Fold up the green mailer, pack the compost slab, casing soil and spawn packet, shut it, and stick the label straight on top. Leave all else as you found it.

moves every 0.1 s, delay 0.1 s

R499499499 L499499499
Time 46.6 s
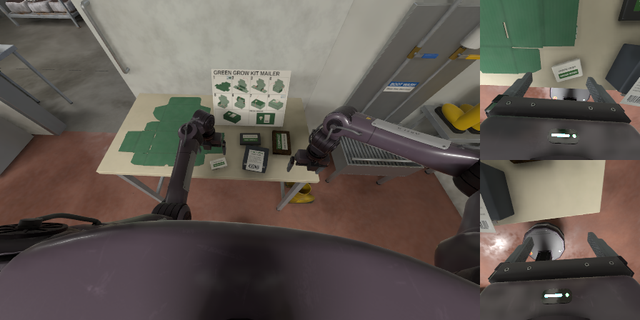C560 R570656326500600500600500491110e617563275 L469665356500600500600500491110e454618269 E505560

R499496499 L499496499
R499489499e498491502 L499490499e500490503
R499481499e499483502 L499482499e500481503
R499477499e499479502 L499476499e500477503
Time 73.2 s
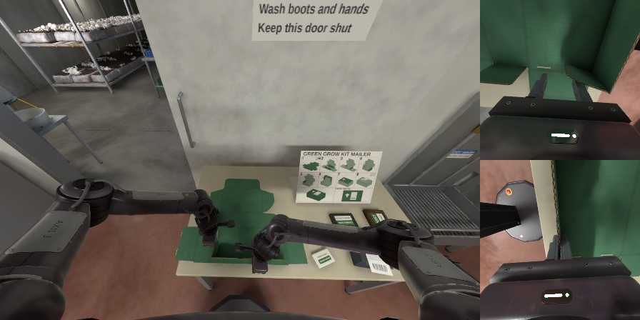C545 R516695293484599501502499600003e597599278 L475694314500600500499500400050e415581295 E500545

L527499483
L519499480
L511499481e509502502
L505499488e506500502
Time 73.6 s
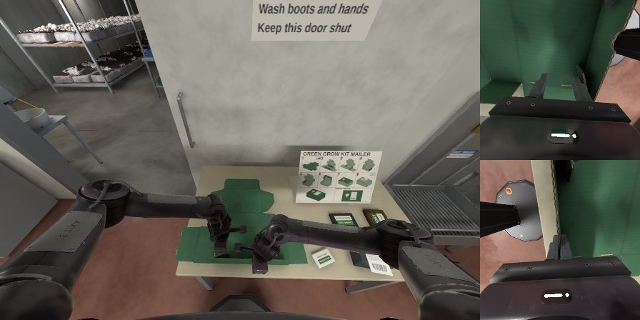C545 R516695292485599501502499600003e596599278 L485694308500600500499500400050e422584297 E500545

L502496496
L499477499
L500459496500500499500
L508466478500500493500
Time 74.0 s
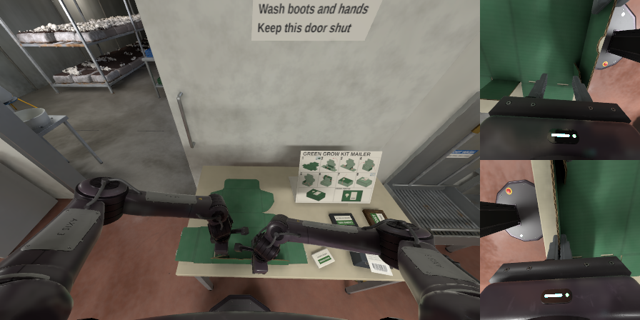C545 R516695292485599501502499600003e596599278 L486687306501600500499500400050e422582298 E500545

L514486461500500487500
L510510466500500490500
L503527482499500496460e499514493
L501533494499500499460e507514497
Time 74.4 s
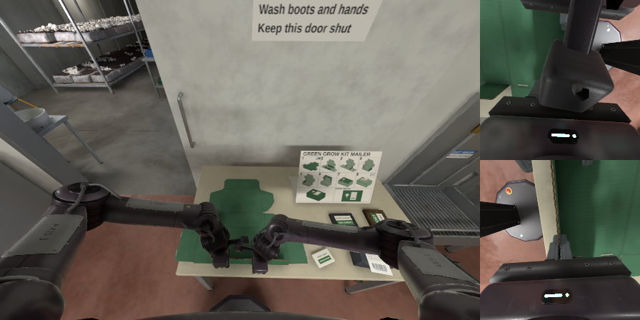C545 R517695293485599501502499600003e597599279 L490685294514599500499500400050e414582294 E500545

L501531498500500500460e508513497
L500519499
L499506499501501500465
hold
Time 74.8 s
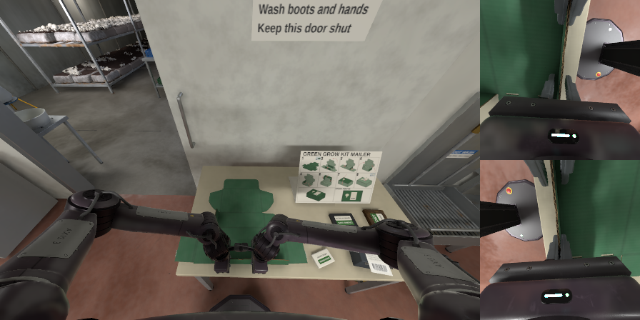C545 R516696293485599501501500600003e596600278 L490696293514599500499500400013e416587292 E500545

L499499499500500500500
hold
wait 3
R501500499500500498540
R501500499500500498540
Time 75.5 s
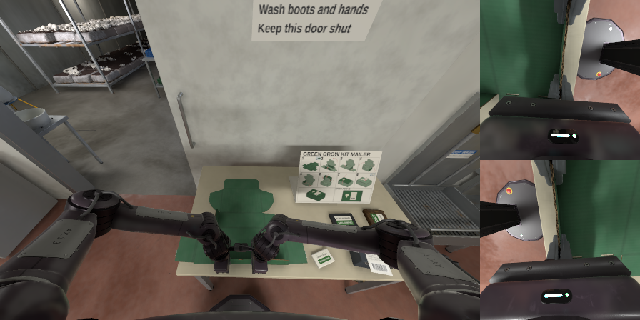C545 R516696293485599501502500600003e596600278 L490696293514599500498500400003e416588293 E500545

R501501499500500499540
R500501499500500499540
R499499499500500499531
hold
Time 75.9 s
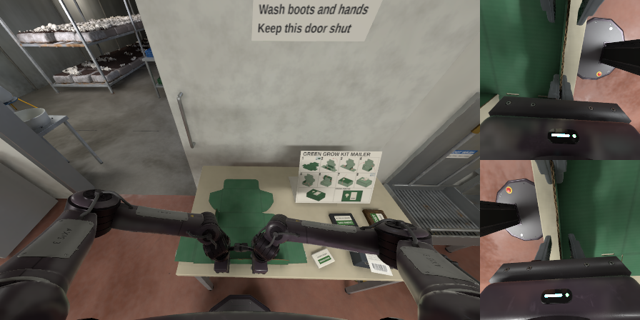C545 R517696292485599500502500600034e596600278 L490696293513599500499500400003e416587293 E500545

hold
R500500499
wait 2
R507499499500500499500
R520499500500500497500
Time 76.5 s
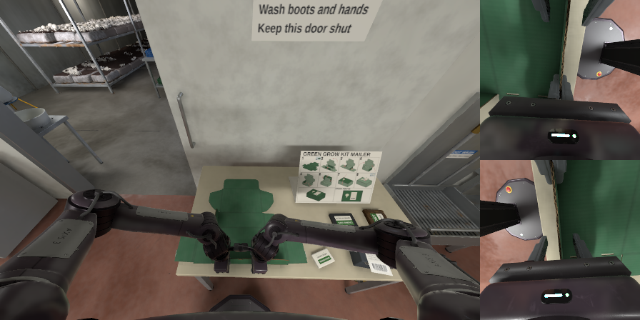C545 R516696293486599500502500600050e595600279 L490696293513599500498500400003e416587293 E500545

R534498501500500496500
R545497500500500494500
R551497500500500493500
R552497501500500493500e523482492
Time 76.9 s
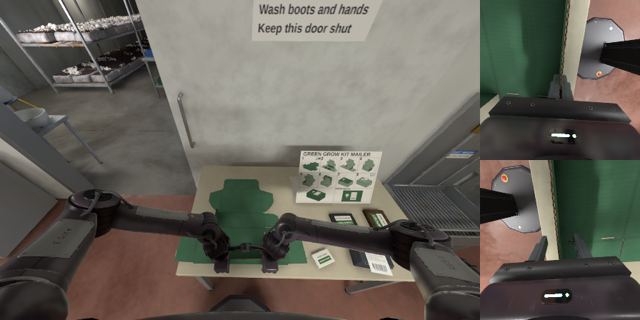C545 R527695293491600500502500600050e603596276 L490696293513599500498500400003e417587293 E500545

R542497510500500495500
R523498525500500497500
R505499535
R492500534
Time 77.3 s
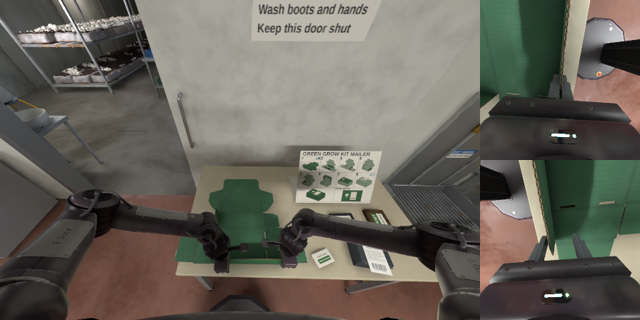C545 R547694299500600500502500600050e609590274 L490696294513599500499500400003e416587293 E500545

R482499530
R472499524
R466499515
R464498505
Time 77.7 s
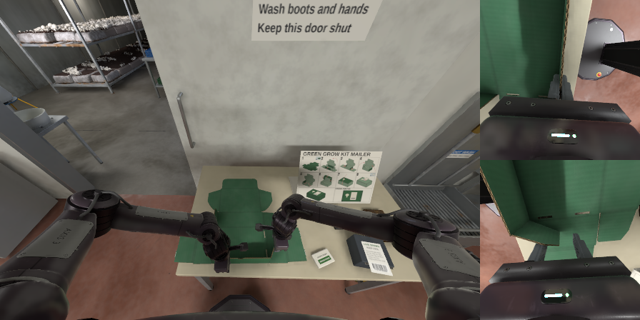C545 R541694311500600500501500600051e600592281 L490696293513599500500500400003e416587292 E500545

R466499495
R470500486e480506508
R476500481
R484499481
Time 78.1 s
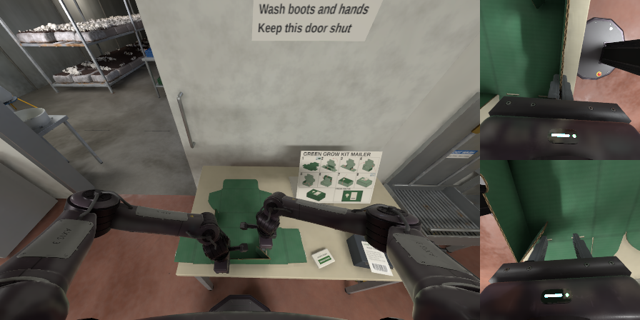C545 R527694311500600500502500600050e590596286 L490696293513599500499500400003e416587292 E500545

R491499484
R496499492
hold
hold
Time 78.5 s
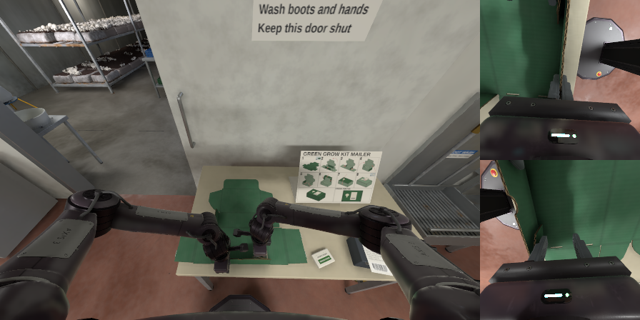C545 R522694305500600500501500600050e588597286 L490696293513599500498500400003e416587293 E500545

R501500499
hold
hold
R502500499
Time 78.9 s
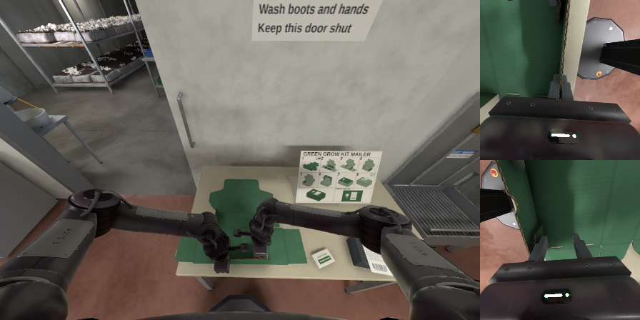C545 R522694305500600500502500600050e588597286 L490696293513599500498500400003e416587293 E500545

hold
hold
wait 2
R501496499
R504476500
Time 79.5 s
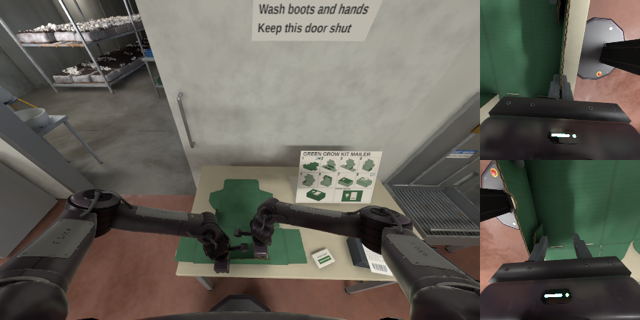C545 R522694305500600500502500600050e589597286 L490696293513599500498500400003e416587293 E500545

R508458503500502501530e514481507
R515467507498514505500e524481499
R520485510496527509500
R523493512495532511500
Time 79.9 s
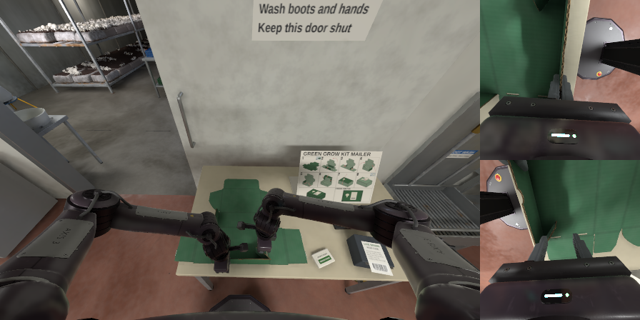C545 R526682307497600499510501599056e596591286 L490695293514599500498500400003e417587293 E500545

R524494514495533512500
R523495516496533512500
R522497518496532512500
R519502523496533511500
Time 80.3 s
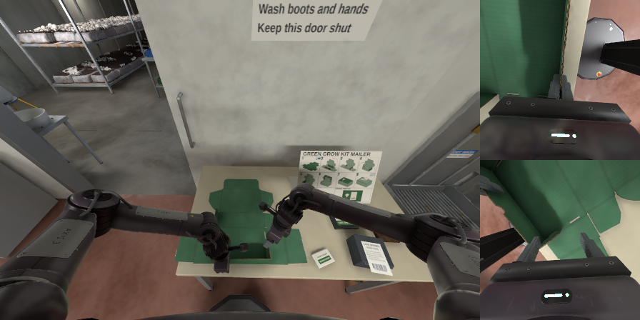C545 R536680313479598498556513582080e609589275 L490696293513599500499500400003e416587293 E500545

R517508527496533511500
R516512529496532512500
R517513531496532512500e502505493 L499500499500500499500
R518513531496533511500 L499499499500500498500
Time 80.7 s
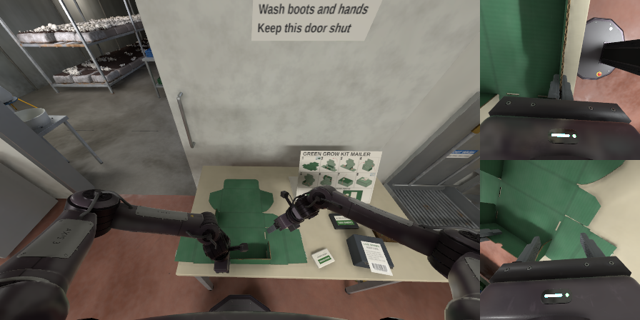C545 R544683325463593507584531545080e614589268 L490696293514599500498500400003e416587293 E500545

R517514529496531510500 L499497499500500496500
R504523521497523508500 L498495499499500493500
R489530512499513505500 L496494499499500491500
R478518504500506502500 L496496500500499492500
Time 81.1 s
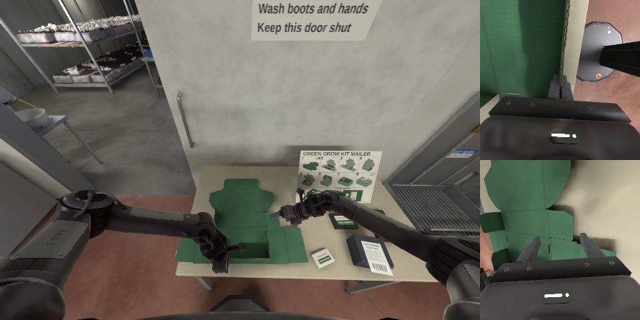C545 R550689337455588519589544506080e612594265 L490695293517599500498500400003e412586291 E500545

R476499501 L497498499
R484488499 L498499498500500498500
R493487499500499499500
R497489499500499498500 L502500499500500501500
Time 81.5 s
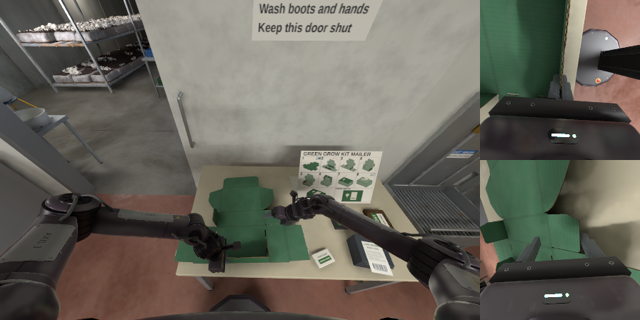C545 R542693339454586522588547498080e609598267 L489693293525597500499501400003e408585289 E500545

R494492499500500496500 L502502499500500503500
R490495499500500494500 L502503499499500505500
R485497499500500492500 L502503499500500506500
R479496499500500491500 L503503499500501505500
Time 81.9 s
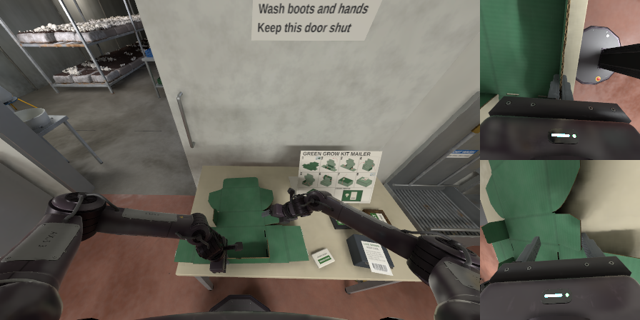C545 R540690339458588522590543498080e608597268 L489694293522598500499500400003e410586290 E500545

R474496498500500491500 L502502499500501503500
R469496499500500490500e475504521 L501501500500501501500
R467498499500500489500 L500500499
R467502500500499491500
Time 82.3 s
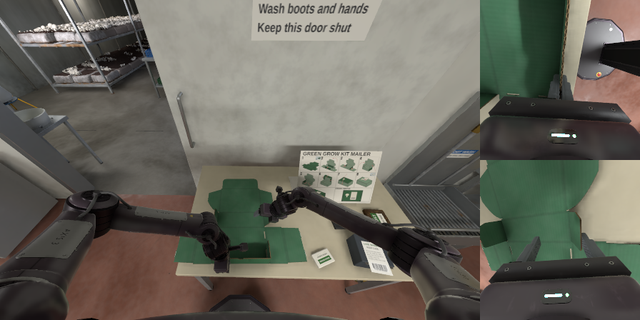C545 R529689339473594522596528498080e600599275 L490695293513599500499500400003e415588292 E500545

R469509499500500494500
R474515499500500496500
R479519498
R486520499500500499500
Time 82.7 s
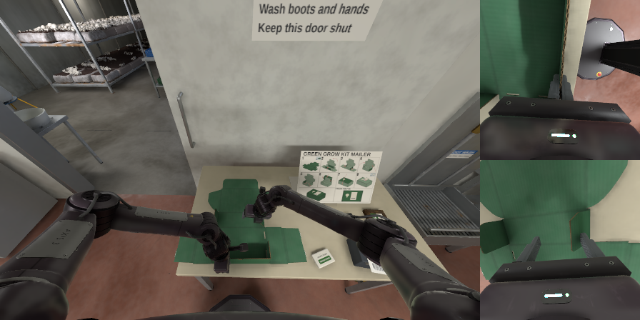C545 R517692340483596521598518498080e588603281 L490696293514599500499501400003e416588292 E500545

R491519499
R496511499
R500501499
R508488499500500499500
